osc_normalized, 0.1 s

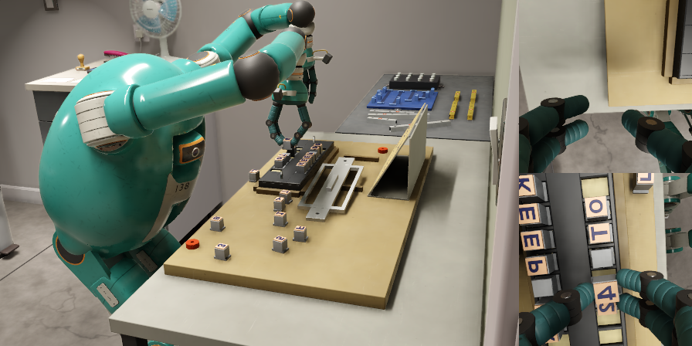R 367 110 98, -3 -16 -99, -100 6 2, 16, tips 0 -17 145, 12 17 146, -12 17 146. L 339 347 138, 1 0 -100, -10 -99 0, 27, tips 0 22 145, 12 -22 146, -12 -22 146. Base. Camera 806 -1202 539, -34 87 -36, 94 35 -6

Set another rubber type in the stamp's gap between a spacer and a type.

[0.005, -0.001, -0.028, 0.001, 0.007, -0.005, 0.98, 0.000, 0.000, 0.000, 0.000, 0.000, 0.000, 0.000, 0.000, 0.000, 0.000, 0.000, 0.000, 0.000, 0.000, 0.000, 0.57, 0.000, 0.000, 0.000, 0.000, 0.000, 0.000, 0.000, 0.000, 0.000, 0.000, 0.000, 0.000]
